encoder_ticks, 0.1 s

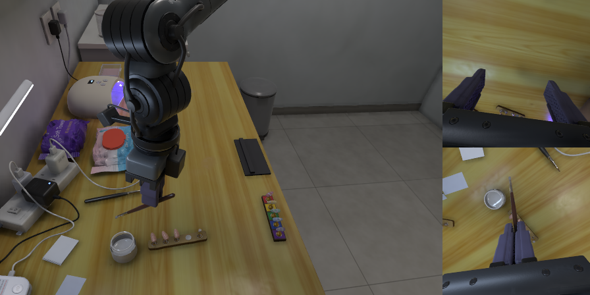R joints 72 25 -94 74 -71 -18 -19, 549 -161 133, 11 -4 -99, -40 -91 -1, 7. L joints -1 3 -14 107 3 -98 12, 435 168 116, 12 0 -99, 0 100 0, 94. Torso joints 498. Base. Camera 512 207 540, -16 -76 -63, -99 16 7
2869,2331,973,2892,1238,1840,1835,7,2035,2079,1884,3261,2079,931,2183,94,498,0,0,2048

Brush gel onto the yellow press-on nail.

2895,2256,986,2752,1184,1944,1948,0,2032,2078,1886,3262,2079,932,2182,94,498,0,0,2048
